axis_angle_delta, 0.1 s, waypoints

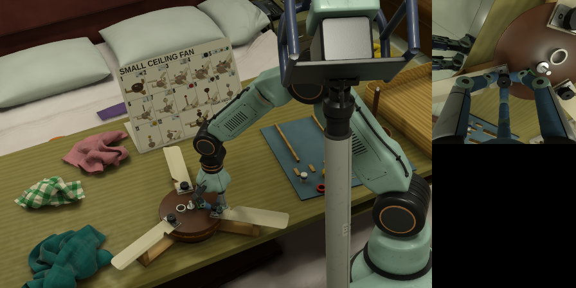R 343 322 93, 0 0 -100, 100 9 0, 24, tips 0 -20 146, 17 10 147, -17 10 147. Base. Camera -707 728 1290, 70 -28 -65, -42 -91 -6

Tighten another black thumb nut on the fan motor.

position: 0.0 0.0 -0.1; rotation: 0.00 0.00 -1.00 23.5; gripper: 0.7; thumb: 0.0 0.8 -0.4; index: -1.2 -0.6 -0.6; middle: 1.3 -0.9 -0.7
base: 0.0 0.0 0.0
